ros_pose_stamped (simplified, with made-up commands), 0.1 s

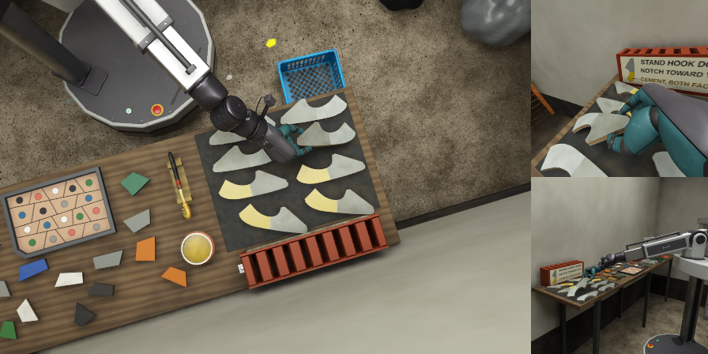R 756 -138 881, 45 54 -71, 77 -64 0, 13, tips 14 24 122, 15 72 123, 7 32 70, -8 29 64, -17 31 57. Base. Camera 764 -366 2144, -4 8 -100, 90 44 0
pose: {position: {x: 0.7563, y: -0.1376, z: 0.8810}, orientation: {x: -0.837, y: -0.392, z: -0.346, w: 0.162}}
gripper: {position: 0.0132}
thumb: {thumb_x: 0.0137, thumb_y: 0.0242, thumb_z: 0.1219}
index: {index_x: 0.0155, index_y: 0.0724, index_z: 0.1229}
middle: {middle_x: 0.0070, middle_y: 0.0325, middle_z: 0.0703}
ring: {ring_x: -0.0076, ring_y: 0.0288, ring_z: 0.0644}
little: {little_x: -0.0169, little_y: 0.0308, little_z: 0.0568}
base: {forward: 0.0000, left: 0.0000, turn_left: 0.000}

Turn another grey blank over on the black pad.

pose: {position: {x: 0.7500, y: -0.1456, z: 0.8566}, orientation: {x: -0.862, y: -0.405, z: -0.277, w: 0.127}}
gripper: {position: 0.0002}
thumb: {thumb_x: 0.0152, thumb_y: 0.0384, thumb_z: 0.1182}
index: {index_x: 0.0166, index_y: 0.0587, index_z: 0.1209}
middle: {middle_x: 0.0069, middle_y: 0.0325, middle_z: 0.0705}
ring: {ring_x: -0.0079, ring_y: 0.0289, ring_z: 0.0632}
little: {little_x: -0.0167, little_y: 0.0311, little_z: 0.0580}
base: {forward: -0.0002, left: 0.0001, turn_left: 0.000}
